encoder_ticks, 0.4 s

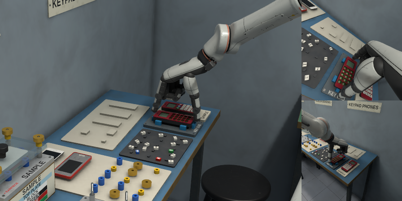R joints 17 6 119 30 28 -59, 612 -90 54, 2 1 -100, 100 10 2, 86, tips 22 -8 177, 21 137 179, 9 62 105, -14 57 93, -31 56 83. Torso joints 425. Base. Camera 42 1292 705, 40 -83 -38, -89 -45 5
2240,2115,3399,2386,2363,1376,86,22,-8,177,21,137,179,9,62,105,-14,57,93,-31,56,83,425,0,0,2048

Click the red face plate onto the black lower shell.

2240,2114,3393,2373,2370,1385,63,22,11,177,21,124,178,9,62,105,-14,57,94,-30,56,85,425,0,0,2048
